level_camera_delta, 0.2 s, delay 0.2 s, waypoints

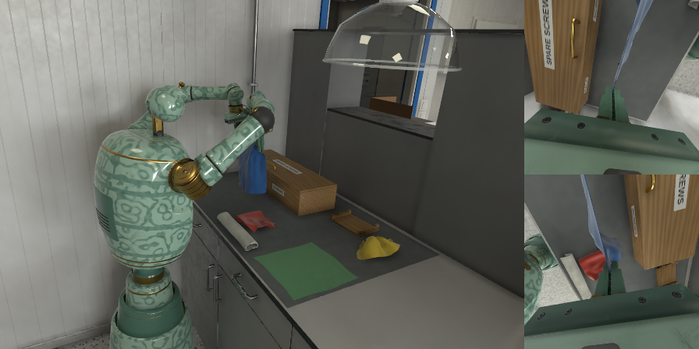R 15 450 1560, 12 99 6, 87 -13 47, 2. L -92 445 1757, 13 99 7, -86 15 -49, 2. Base. Camera 1644, 2 34 94, 100 -5 0

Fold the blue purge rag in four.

R500500500500500500498 L500500501499500499499 B500500500
